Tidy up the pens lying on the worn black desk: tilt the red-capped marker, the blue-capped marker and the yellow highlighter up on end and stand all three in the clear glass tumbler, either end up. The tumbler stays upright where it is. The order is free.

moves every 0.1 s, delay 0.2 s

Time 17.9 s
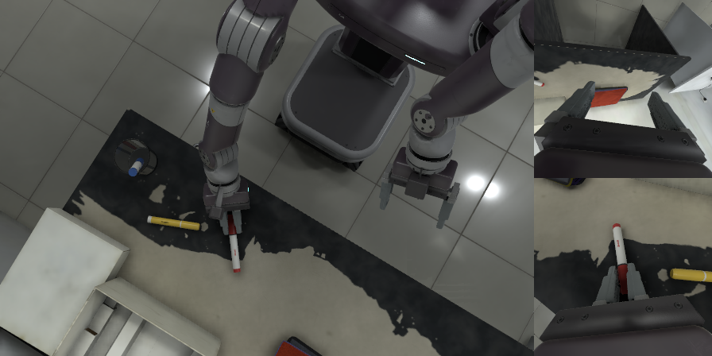C584 R481749242507572431401499489019e494650317 L568696250507577436588465467094e587590310

R501491501
R500481502
R498468505500501499500
R496460509500503497500 L501499501
R493454514500510490500
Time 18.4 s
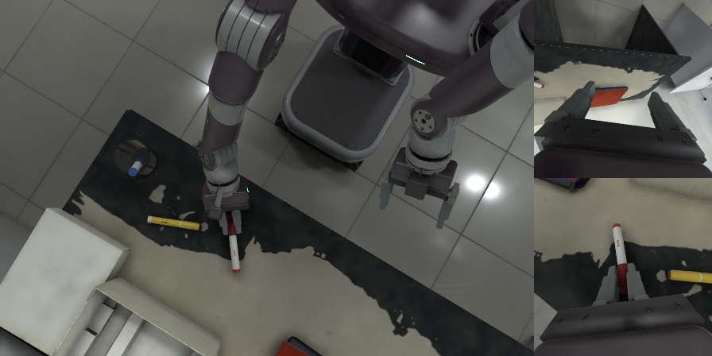C584 R480746242508572431401500489019e494646317 L568696250507577436588465467094e587590310

R490453517500518482500
R488456518499523476500
R487461519498525474500
R486465519496525473500
R484467520495525472500
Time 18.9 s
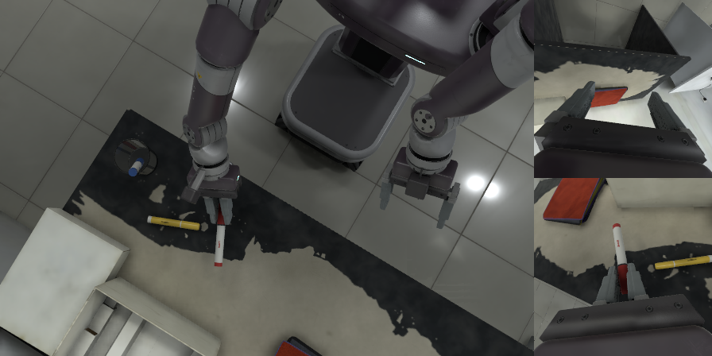C584 R476724249507570429403522512019e493626325 L568696250507577436588465467094e587590310

R482468521495524472500
R481469521495523471500
R480471521495522471500
R478473521495522470500
R477475522495521470500
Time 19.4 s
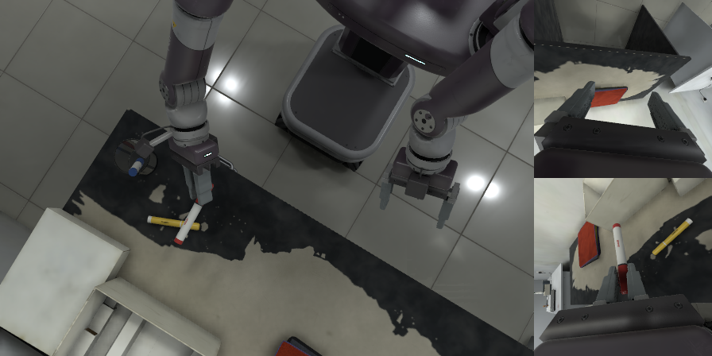C584 R468708258506562422433561543019e489614335 L568696250507577436588465467094e587590310

R476477521496520470500
R475479521498520470500
R475482521500520469500
R475485520502520469500
R475488518503520469500
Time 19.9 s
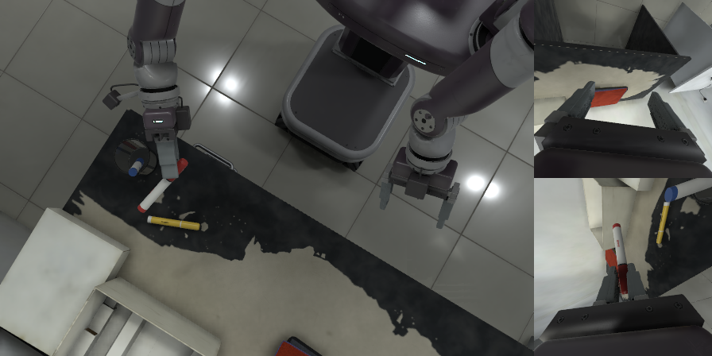C584 R455694270504552415500585552019e484607344 L568696250507577436588465467094e587590310

R475491517504521470500
R476493517505521470500
R477496516506521471500
R477498514506522471500
R478500512505523471500
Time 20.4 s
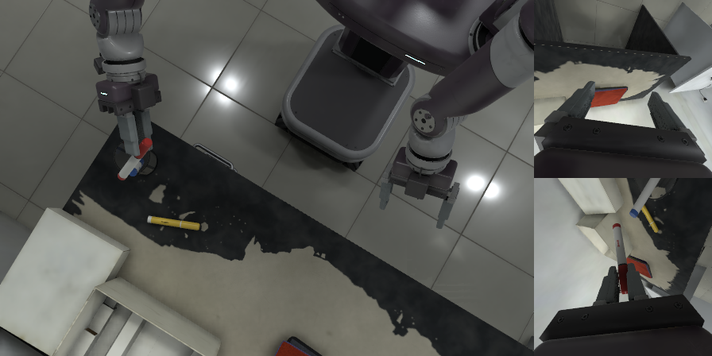C584 R441689280503556417562564545019e479604351 L568696250507577436588465467094e587590310

R480503511505523472500
R483505509504523472500
R484507507503523473500
R486510505502522475500
R488514504501519479500
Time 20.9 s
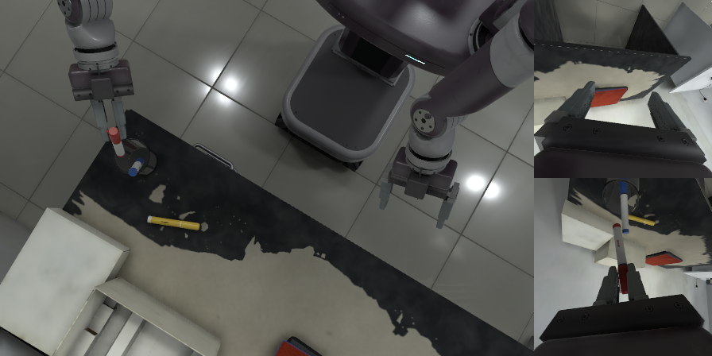C584 R430690286501563422597518516019e475605353 L568696250507577436588465467094e587590310

R492516503500512487500
R497517502500505494500
R500510500
R501503500
hold
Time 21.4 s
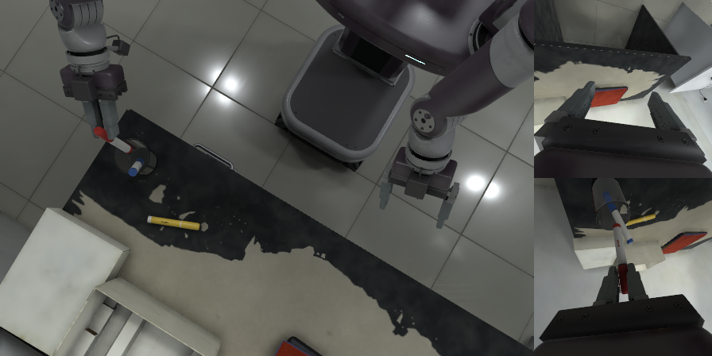C584 R424698287500564423599487489019e469611352 L568696250507577436588465467094e587590310

hold
hold
hold
R502499500
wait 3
R505508499499501500500
